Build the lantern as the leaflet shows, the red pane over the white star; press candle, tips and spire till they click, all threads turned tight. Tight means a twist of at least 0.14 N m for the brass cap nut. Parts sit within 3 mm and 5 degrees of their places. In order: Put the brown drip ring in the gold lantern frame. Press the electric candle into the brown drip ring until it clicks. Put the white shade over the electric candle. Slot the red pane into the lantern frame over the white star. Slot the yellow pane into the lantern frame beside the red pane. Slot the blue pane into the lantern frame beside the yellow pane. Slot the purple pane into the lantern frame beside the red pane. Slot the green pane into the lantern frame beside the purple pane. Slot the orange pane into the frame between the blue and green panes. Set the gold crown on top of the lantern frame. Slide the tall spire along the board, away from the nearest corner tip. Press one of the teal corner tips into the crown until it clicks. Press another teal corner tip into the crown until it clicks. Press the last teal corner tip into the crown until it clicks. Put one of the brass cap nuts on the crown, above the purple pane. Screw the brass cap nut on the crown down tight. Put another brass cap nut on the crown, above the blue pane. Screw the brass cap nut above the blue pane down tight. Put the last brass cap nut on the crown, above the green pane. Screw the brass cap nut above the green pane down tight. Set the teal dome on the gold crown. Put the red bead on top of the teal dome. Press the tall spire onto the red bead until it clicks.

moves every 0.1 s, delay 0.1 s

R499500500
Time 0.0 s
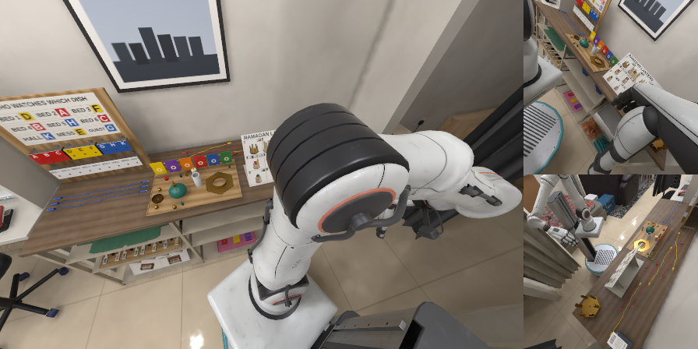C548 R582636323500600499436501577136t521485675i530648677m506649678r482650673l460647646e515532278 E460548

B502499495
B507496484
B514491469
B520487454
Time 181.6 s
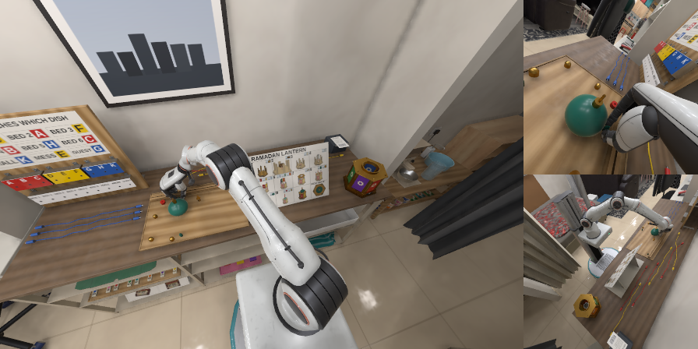C548 R388697385496600499403496476000t521550676i523579678m509562602r486557591l470556582e478583329 E485548

Rm500500496r500500496l501501497
Rm500500496r500501496l501501497
Ri502486495m500500496r500501496l500501497
R501496499
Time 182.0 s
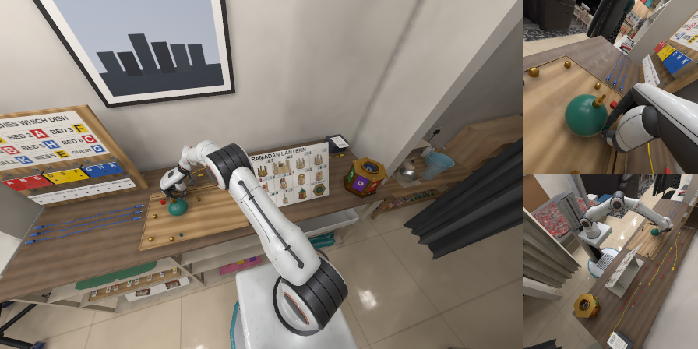C548 R388697385496600499403496476000t521550676i524579678m509563597r486558586l470557578e478583329 E485548

R503485500m500500496r500501496l500501497
R508472501500502501500m500500496r500501496l500501497
R523462503500505500500
R538457506500508500500m500501497r499502498l500501498
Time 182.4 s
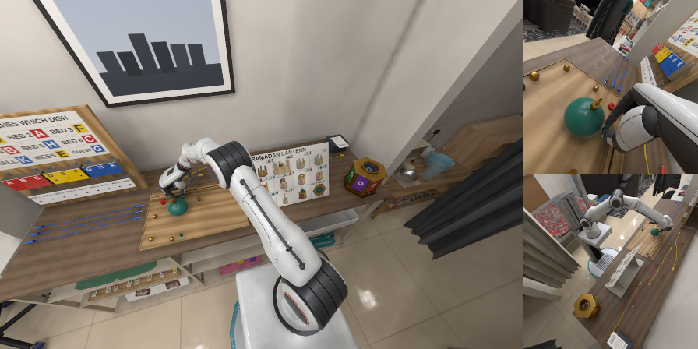C548 R389692385496600499403496477000t521550676i524579678m509563592r486559581l469559574e480579328 E485548

R546455508500510500500
R548455507499510499500
R548455507499510499500
R549454508499511499500
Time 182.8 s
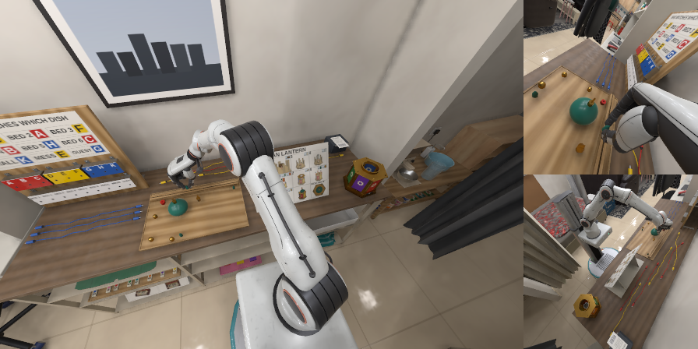C548 R407673388495600500401495490000t521550676i524579678m509564589r485560580l469560572e493560321 E485548

R549454508499511499500
R550454508499510498500
R549455507499510498500
R549456508499510498500
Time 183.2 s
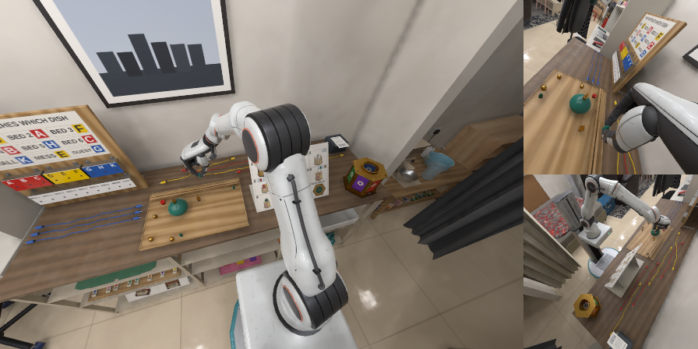C548 R427653391494600501400494507000t521550676i524579678m509564589r485560580l469560572e507546311 E485548

R550457508499510499500
R551458508499511499500
R554462506499511498500
R558466506499511498500
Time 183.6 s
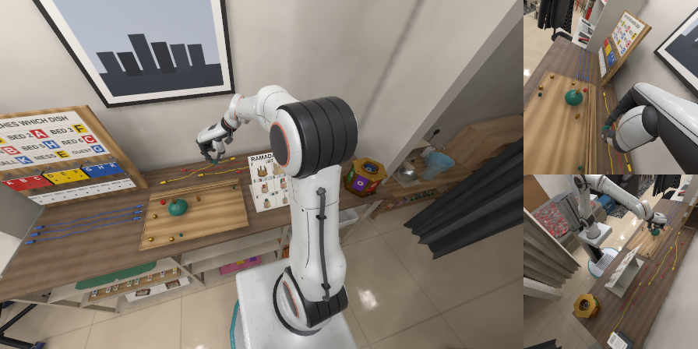C548 R449635395494600502403494523000t521550676i524579678m509564589r485560580l469560572e518539299 E485548

R561471505499511499500
R563476505499511499500
R564483503499511498500t503514496r500501499
R565488502499512498500
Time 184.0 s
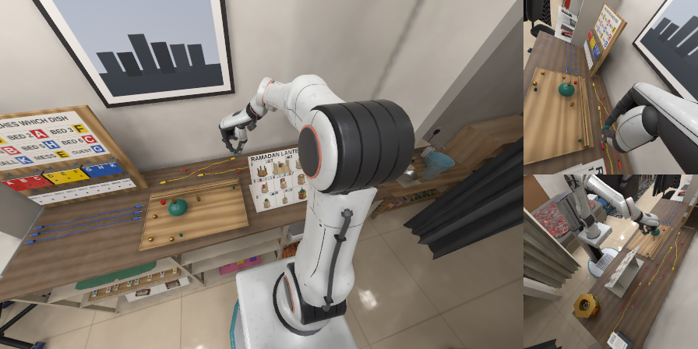C548 R474622397495600502408494539000t521550676i524579678m509564589r485560580l469560572e526535289 E485548

R566493501499512499500
R566497501499511499500
R567503500499511498500
R567506500499511498500
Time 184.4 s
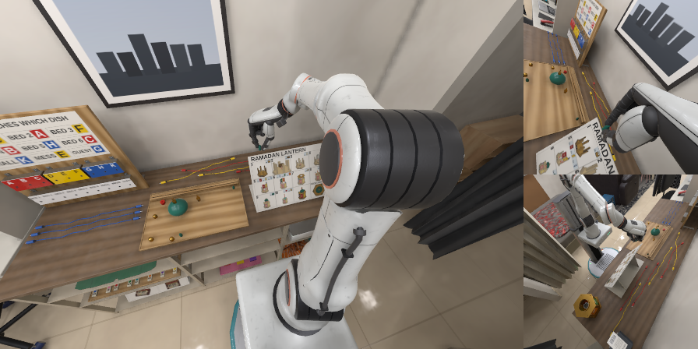C548 R502619398495600503417494555000t522550676i524579678m509564589r486561579l469560572e530533282 E485548

R567508499500510498500
R566509500500510498500
R566510499499511498500
R567511499499511499500
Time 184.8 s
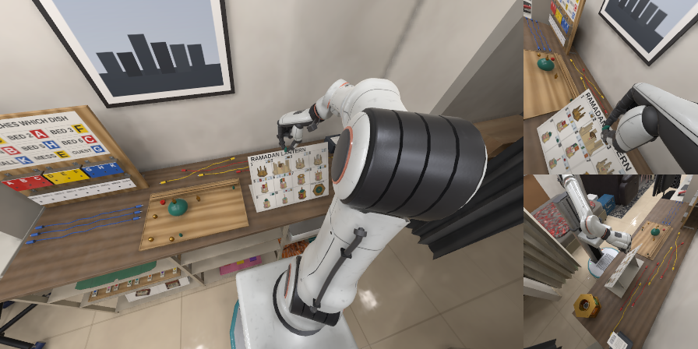C548 R530622398496600504426494567000t522550676i524579678m509564589r486561579l469560572e533533281 E485548

R565511500499511499500
R565512500499511498500
R565513500500510498500
R566514500500511498500
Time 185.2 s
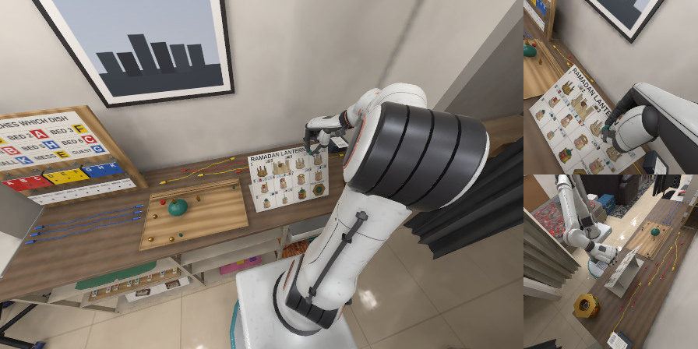C548 R558627397496600503438495579000t522550676i524579678m509564589r486561579l469560572e539534286 E485548

R564514500500511498500
R564515500500511498500
R563516500500510499500
R564516500500511499500
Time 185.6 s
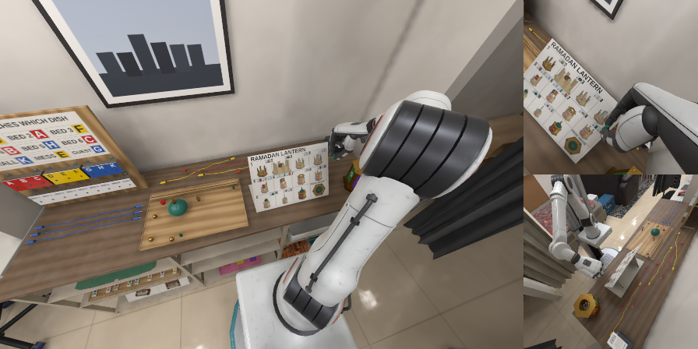C548 R587633397497600504452495588000t522550676i524579678m509564589r486561579l469560572e549538292 E485548

R564516499500511498500
R564516499500511498500
R564516500500511498500
R564516500501511498500
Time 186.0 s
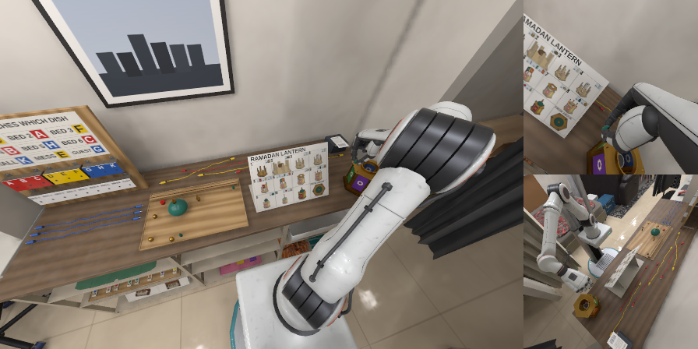C548 R614640397497600503467496594000t522550676i524579678m509564589r486561579l469560572e562544298 E485548

R565516500501511498500
R564516500500511499500
R561516500500511498500
R552516500501509498500
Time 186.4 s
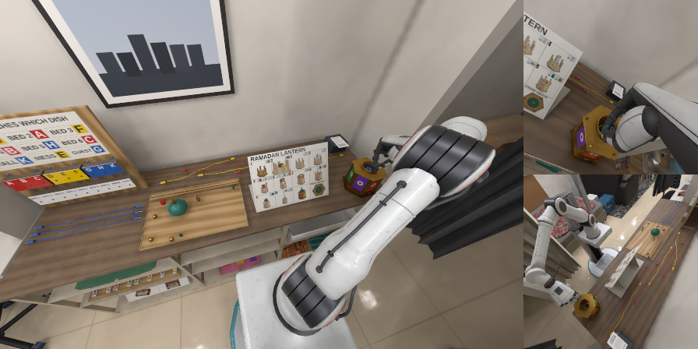C548 R642647397497600503482496598000t522550676i524579678m509564589r486561579l469560572e576555304 E485548

R536519499501506498500
R518521500501504498500
R505513500
hold
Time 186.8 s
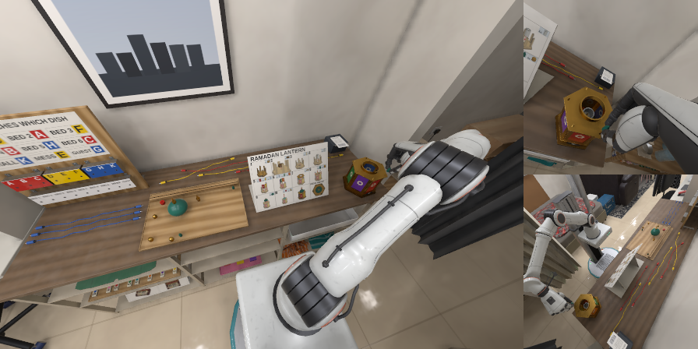C548 R659656397498600504492496600000t522550676i524579678m509564589r486561579l469560572e585565306 E485548

hold
R500499500
hold
R499500500
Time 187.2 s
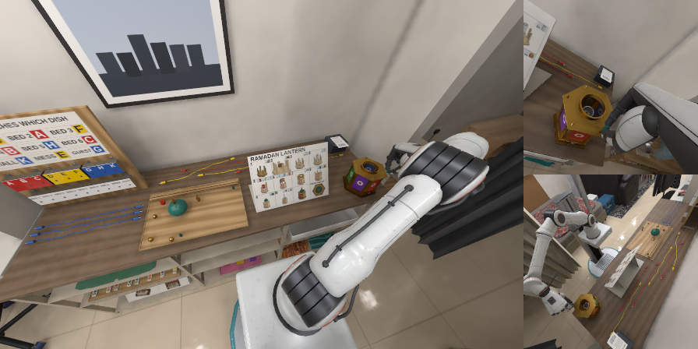C548 R659657397499600504492496600000t522550676i524579678m509564589r486561579l469560572e585564306 E485548

R499504500503500500500
R499509500505500500500
R500510499
R500507499t503515495
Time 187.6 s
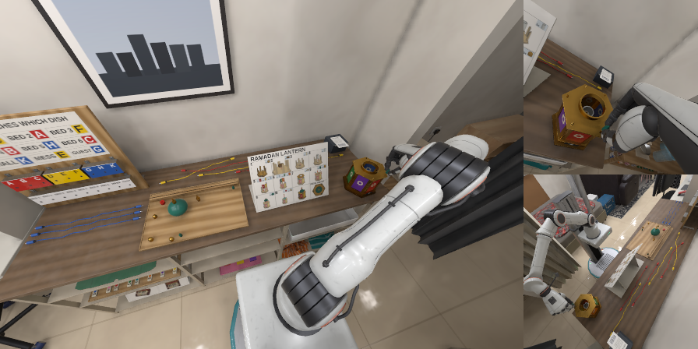C548 R659659398499600508492492599000t522550676i524579678m509564589r486561579l469560572e586565306 E485548

R499505499501500500500
R499505499
R499504499
hold
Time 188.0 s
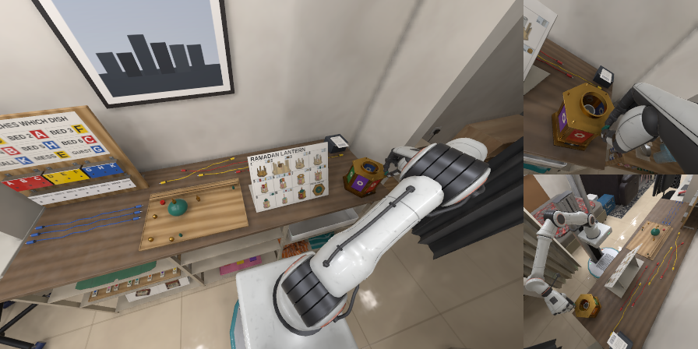C548 R659661398499600509492491599000t523550676i524579678m509564589r486561579l469560572e587565306 E485548

hold
R499504500t501521493i503477491m500500501r500500501l501499501
R499506500t502527490i505472488
R499506499t502528490i505471488
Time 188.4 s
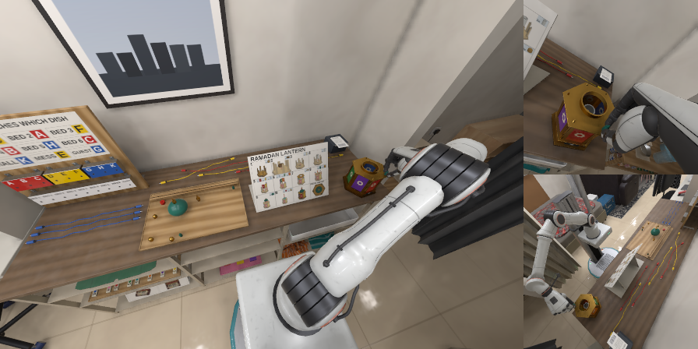C548 R660662398499600509492491599000t522551676i523579678m509564589r486561579l469560572e587565306 E485548

R499507499m500500499r500501499
R498507499
R498508499
hold
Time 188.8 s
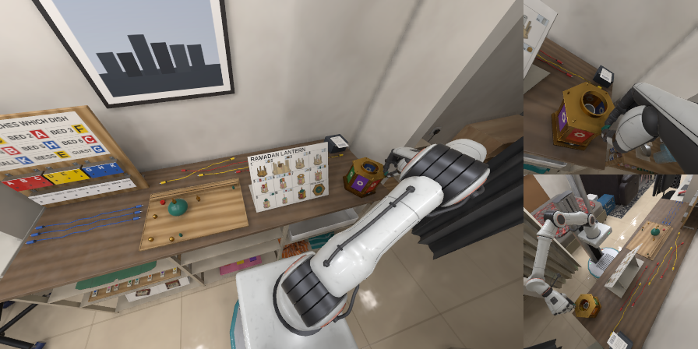C548 R660662398499600510492490599000t522551676i524579678m509564589r486561580l469559573e587566306 E485548

R499506500
R499507499
R499507499
R499508499
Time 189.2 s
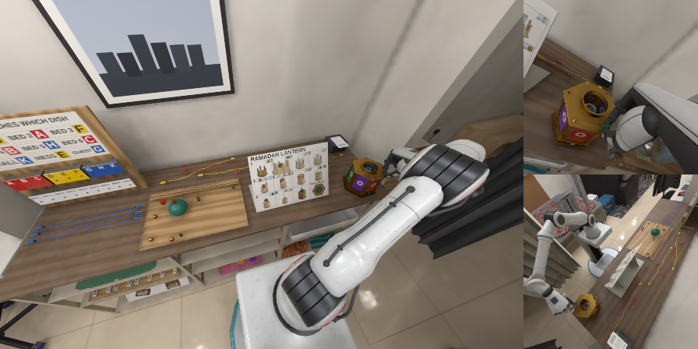C548 R660663398499600510492490599000t521551676i525579678m509564589r486561580l469559573e587566306 E485548

hold
R499509499
hold
hold
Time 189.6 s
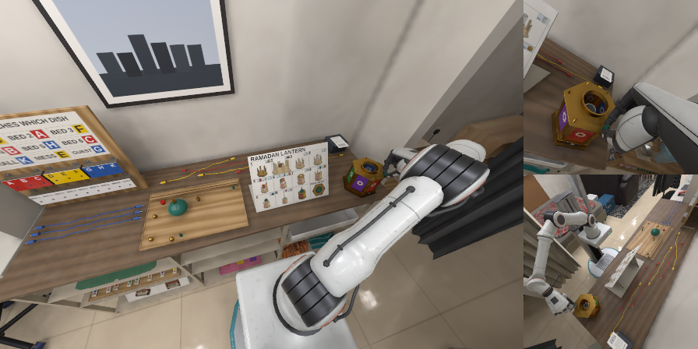C548 R660663398499600510492490599000t521551676i525579678m509564589r486561580l469559573e587566306 E485548

R499504500t503523492i503476490l500501499
R499501500t502516495i502483493
R499501499t501506499i500494498l501500500
Rt499500500i499500500l500499501
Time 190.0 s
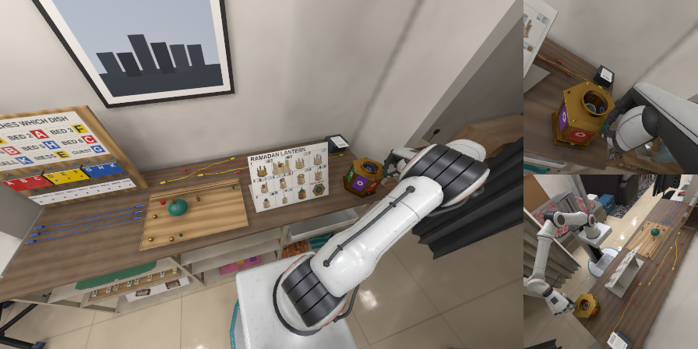C548 R659663398499600509492491599000t521551676i526579678m509564589r486562579l469560572e587566306 E485548

R499501499t500499500i500501500
Rt500499500i500501500
Rt500498500i499502500l501500500
Rt500496499i499504499
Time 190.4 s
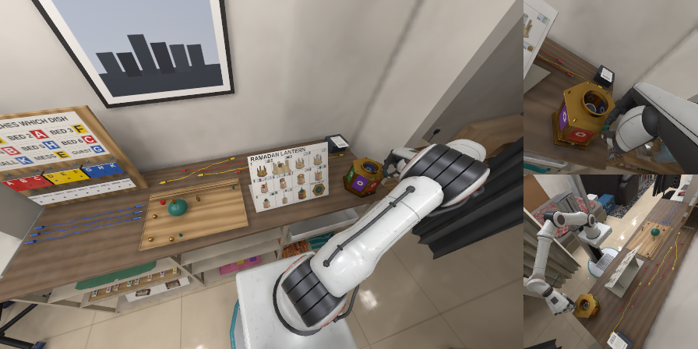C548 R659663398499600509492491599002t521549676i525581679m509564589r486562579l468559573e587566306 E485548

hold
Rt500499500i500504500
Rt500502500
R499498500
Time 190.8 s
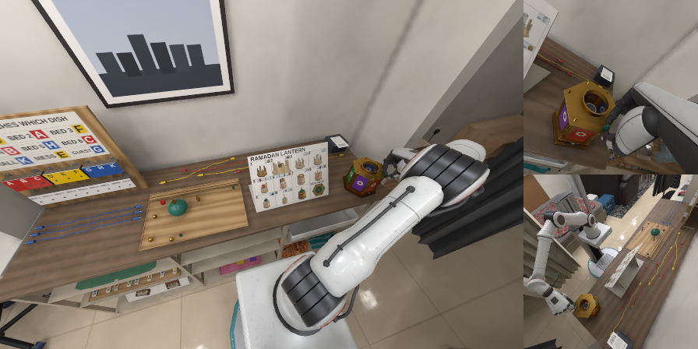C548 R659664397499600509492491599008t521545676i524585678m509564589r486562579l469559572e587566306 E485548

R499495499
R498492499i499501500m500499502r500499502l501499502
R498493499t500500501m500500503l500499502
Rt500499501i498500500m500498510r500497508l501498507
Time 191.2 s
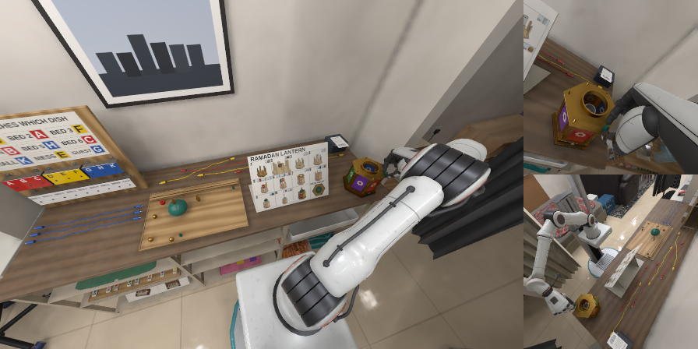C548 R659662397499600509492491599006t521547676i524586678m509563589r486561580l469559573e586565306 E485548

Rm500499507r500498505l501498505
Rt501502500i499497500m500499512r500498511l501498509
Rt501505500i500495500l501499506
Ri500494500
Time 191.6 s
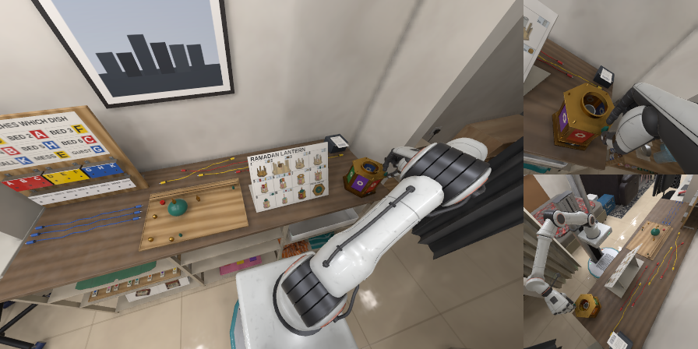C548 R659661397499600509492491599005t521547677i522586678m509561600r486558588l469556581e586565306 E485548

Rt500504500i501494500
Rt500499500i501494500
Rt500501500i500498500
Rt501506498i501495498m500500499r500500499l500500499
